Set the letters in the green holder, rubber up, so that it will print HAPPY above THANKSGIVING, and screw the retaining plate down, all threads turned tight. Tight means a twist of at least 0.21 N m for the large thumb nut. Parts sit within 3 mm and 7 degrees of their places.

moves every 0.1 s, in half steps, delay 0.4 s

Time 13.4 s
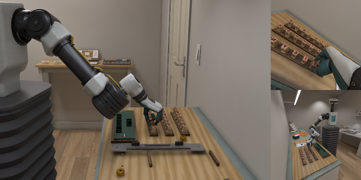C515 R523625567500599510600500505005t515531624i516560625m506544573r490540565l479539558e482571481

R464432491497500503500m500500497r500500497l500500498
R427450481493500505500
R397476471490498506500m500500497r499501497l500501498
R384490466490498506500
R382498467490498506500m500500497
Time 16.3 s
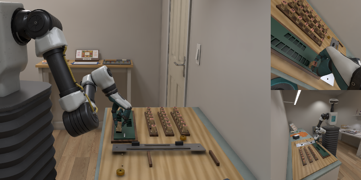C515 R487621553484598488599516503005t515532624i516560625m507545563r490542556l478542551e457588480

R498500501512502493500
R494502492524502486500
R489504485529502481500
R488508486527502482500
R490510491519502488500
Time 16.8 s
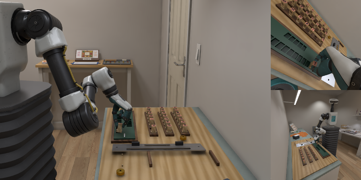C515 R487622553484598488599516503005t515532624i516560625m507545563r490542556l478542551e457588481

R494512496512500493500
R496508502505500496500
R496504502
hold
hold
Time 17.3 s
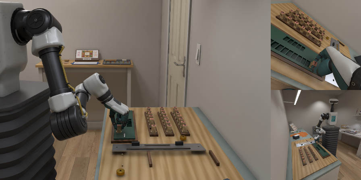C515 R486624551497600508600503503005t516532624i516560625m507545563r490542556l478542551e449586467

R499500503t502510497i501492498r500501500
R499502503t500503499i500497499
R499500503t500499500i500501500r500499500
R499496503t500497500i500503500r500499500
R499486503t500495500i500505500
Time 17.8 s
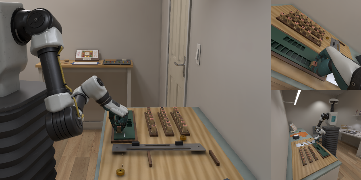C515 R486625551498600510600501503005t516532624i516560625m507545563r490542556l478542551e447586467

R500474504
R512462512m500499503r500499502l500499502
R530458524502500499500i500502500m500499507r500499503l500499503
R557468543504500500500i499501500m500498507r500499507l501498506
R578484556504500500500t499500500m500500505l500499504
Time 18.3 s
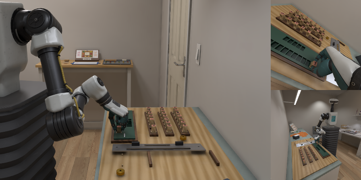C515 R486624551498600510600502503012t516528624i516564625m507545563r490542556l478542551e449586467

R588494565504498500500m500500504l500500502
R590496565504498498500r500500502l500500502
R588496565506500498500r500500502
R587496563506500498500m499500502r500500502
R588496565506500500500l500500501
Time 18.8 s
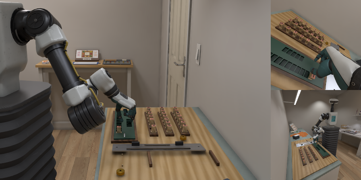C515 R498617559498599512600502503014t515526624i515567625m507543571r490540563l478540556e472577474

R587496563506500500500
R587496563506500498500l501500501
R584498560506498498500l501499501
R569498551506498498500
R553500539
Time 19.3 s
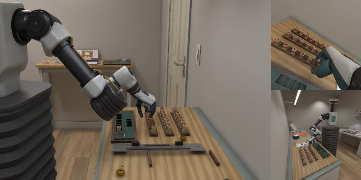C515 R520617575498599516600501504014t515526624i515567625m506543574r490540565l478540558e482574488

R532502526
R517502515502500499500
R507500506
R501498502
R498498501501500497500
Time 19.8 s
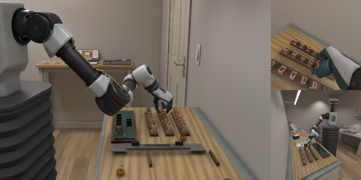C515 R538617587498598520600501505014t515526624i515567625m506543574r490540566l479539559e482576502

hold
hold
hold
hold
hold
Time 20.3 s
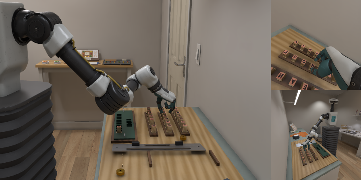C515 R540618589499598521600500505014t515526624i515567625m506543574r490540566l479539559e481576503

R497496499
hold
R497494499
R497496499
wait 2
R497514499
R497532499
R497538499
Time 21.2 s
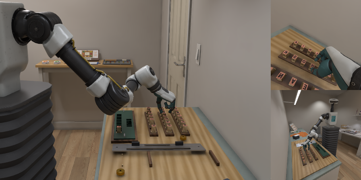C515 R540618588499598521600500505014t515526624i515567625m506543574r490540566l479539559e481576503

R497528499
R497512499
hold
hold
Rt500505500i500495500
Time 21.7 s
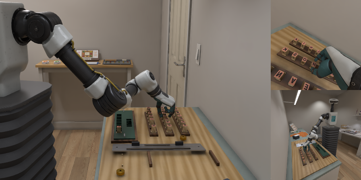C515 R540624588499598521600500505014t515526624i515567625m506543574r490540566l479539559e479579504

hold
Rt500505500i500495500
R498498501t500504500i500495500
Rt500504500i501495500
Rt500503499i500497499
Rt501508497i501493497m500500498r500500498l500500499
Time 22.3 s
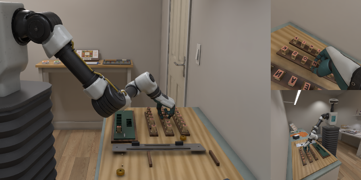C515 R540625588499598521600500505007t515531624i515563625m506543574r490540566l479539559e478579504

Rt501512496i502488496m501500497r500500497l500500497
R498494501t501512496i502488496l501500497
R498482501t501512496i502488496m500500497r500500497
R497468499m500500497r500500497l501501498
R491446495m500500497l500500498
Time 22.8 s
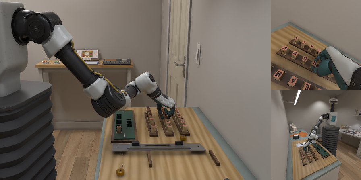C515 R540625588499598521600500505004t515532624i516561625m506543573r490540564l479539558e478579504

R478432490498500501500m500500497r500500497l500500498
R450440473496500502500m500500497l500500498
R420464458495498504500m500500497r499501497l500501498
R398484447493498505500
R393492445493498505500m500500497l500501499
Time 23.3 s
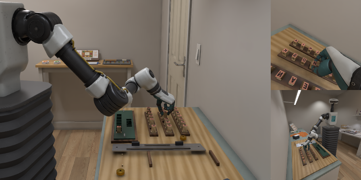C515 R539616587499598521600500505004t515533624i516560625m507543568r491540560l479539554e482576501

R391498446493500505500
R393500445493500505500m500501498r500501499l500501499
R393500445493500505500
R393500447492498506500
R394506449490498506500r500501499l500501499
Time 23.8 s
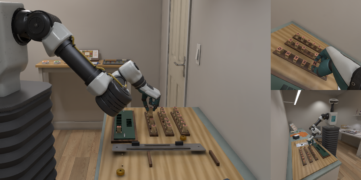C515 R516612576497599516600502506004t515533624i516560625m507544564r490541557l478541552e483572486

R401512450489500509500
R429524465485500511500
R462532481483500511500
R487530495484498509500
R497522499488500507500
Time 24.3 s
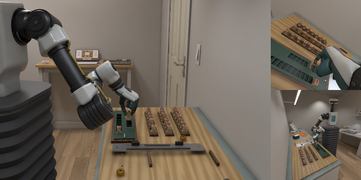C515 R493612563493599511600507506005t515533624i516560625m507544563r490542556l478542551e470581479

hold
R499502503
hold
hold
hold
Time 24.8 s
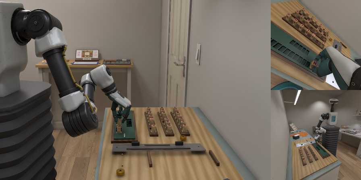C515 R486619559485599499599515505005t515533624i516560625m507544563r490542556l478542551e457588481

hold
hold
R497498503
R498498505
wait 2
R498498501
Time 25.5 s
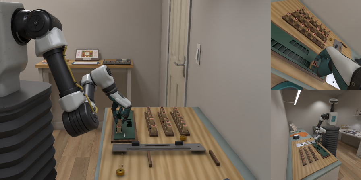C515 R486619559485599499599515505005t515533624i516560625m507544563r490542556l478542551e457588481

hold
R497500497499500498500
R495506493498502494500
R494508492498504494500
R495508493
R497506499
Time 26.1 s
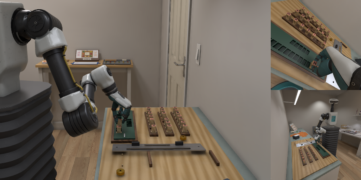C515 R487619559485599499599515504005t515533624i516560625m507544563r490542556l478542551e457589481

R501504502
R502502506
R503500507t502512497r500501500
R500500504507500495500
R495502498519502488500
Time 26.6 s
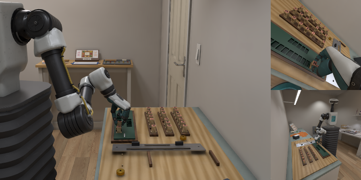C515 R486621557488599499599512503005t515533624i516560625m507544563r490542556l478542551e453590480

R491504489527502482500
R489506485529502481500
R491508489524502484500
R493514494515500489500
R495512498507500495500
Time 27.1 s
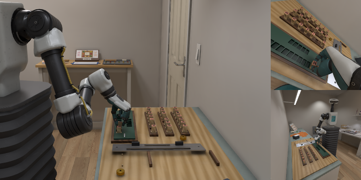C515 R486622558492600506600507503005t515532624i516560625m507545563r490543556l478542551e449589475

R496506502
hold
R498500501500500500500
hold
hold
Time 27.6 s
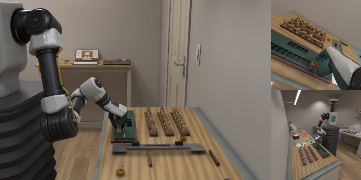C515 R485625556502598520600498503005t515532624i516560625m507545563r490543556l478542551e443588468

R499502503t501509497i501491497
Rt500503499i500497499
Rt500499500i500501500
R499496503t500497500i500503500
R497486503t500496500i500505500
R500472504
R510460518497500499500m500499503r500499502l500499501
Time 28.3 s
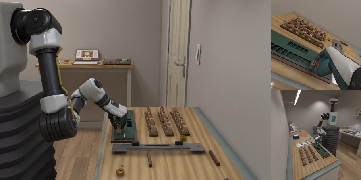C515 R485625556502598521600497502006t516531624i516561625m507545563r490543556l478542551e443588467

R525456533494500500500t500499500i500502500m500499507r500498506l501497503
R544468560487500501500m500498507r500499504l500498504
R561484579483498501500m500500504r500497504l501499506
R570494590483498501500t500499500m500500502r500498504
R573494591483498501500m500500502l501500504
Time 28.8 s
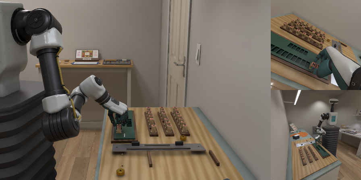C515 R487620557502598520600497502012t515527624i515566625m507544565r490542557l478541551e448588471

R570494590482498499500l500500502
R570496590482500499500m499500502r500500502
R569498588482500499500
R568496584483498501500m500501502r500501501
R555496570487498499500r500501501
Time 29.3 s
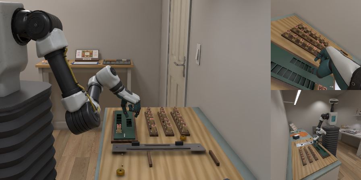C515 R503617576501600506600499504013t515527624i516567625m507543571r490539564l479540558e459591499

R542498554491498499500
R525502535493500499500
R515502520
R506500508
hold
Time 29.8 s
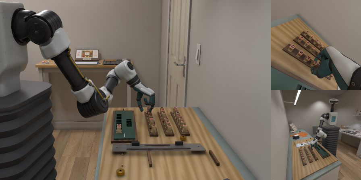C515 R519617595500600492600500505014t515526624i516567625m507543574r490540566l478540559e462586527

hold
hold
hold
hold
hold
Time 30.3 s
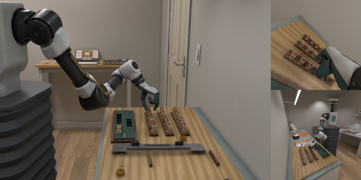C515 R522618599500599490600500505014t515526624i516567625m507543574r490540566l478540559e462584531

R497496497
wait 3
R498514496
R498530496
R497536497
R497528499t500504500i500496500
R497514499
Ri500496500
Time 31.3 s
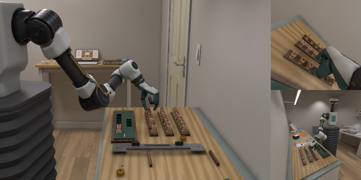C515 R522620598500599490600500505014t515526624i516567625m507543574r490540566l478540559e461585530

Rt500503500i500496500
Rt500503500i500496500
Rt500503500i500496500
Rt500501499i500498499
Rt500506498i501493498m500500498r500500498l501500499
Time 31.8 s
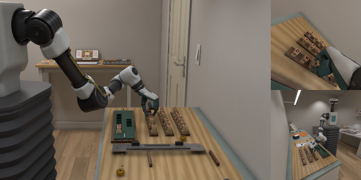C515 R522625598500599490600500505008t515530624i516563625m507543574r490540566l478540559e460585530

Rt501511496i502489496m500500497r500500497l501500497
Rt501512497m500500497
R497494499t501512497i502489496m500500497r500500497l500500498
R497484499m500500497r500500497l500500498
R497468499500498500500m500500497l500500498
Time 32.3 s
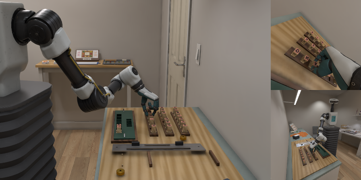C515 R522625598500599490600500505006t515531624i516560625m507544573r490540565l479540558e460585530

R495442498500490500500m500500497r500500497l500501498
R488426496501478502500
R476440495503454503500m500500497r500501497l500501498
R468466492506430504500
R462488488505416507500m500500497l500501498
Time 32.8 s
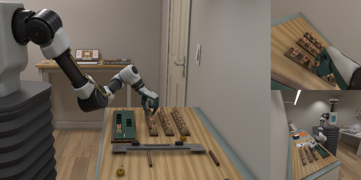C515 R522621598500599490600500506005t515532624i516560625m507544568r490540561l479540555e461585530

R461494490504412509500m500501498r499501498
R460496493504412509500
R461498495503412512500
R461498495503412512500r500502499
R461498495500412511500
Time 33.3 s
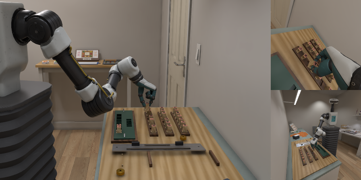C515 R516612597502600493585502552005t515532624i516560625m507544564r491541557l478541552e471584511

R461498495500412511500
R461498495498412510500
R464496491498412510500
R463496485499412507500
R464496470502412506500
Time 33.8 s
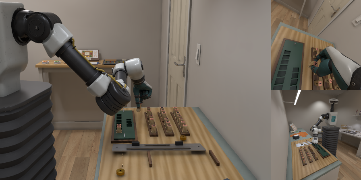C515 R508612595498600494535506594005t515532624i516560625m507545563r490543556l478542551e484573497

R465498452506414504500
R468496438509414505500
R468496433511412506500
R468496433509412507500
R469498435508414510500
